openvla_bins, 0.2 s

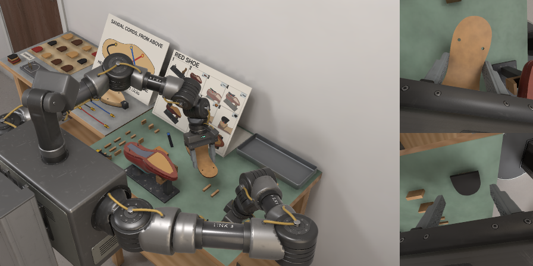R 95 307 1474, -25 60 76, -64 49 -59, 82. L 15 104 1634, 13 92 37, -91 26 -33, 60. Camera 2063, 1 -76 -65

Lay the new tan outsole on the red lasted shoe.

128 128 128 128 128 128 190 115 109 118 129 165 157 117
